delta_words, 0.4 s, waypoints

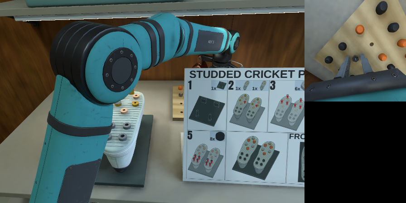R 254 449 719, 0 100 0, -57 0 -82, 31. Base. Camera 478, -3 55 83, 100 5 0

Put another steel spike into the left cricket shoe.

R up 4 tipaway 1 close 19 B500500500
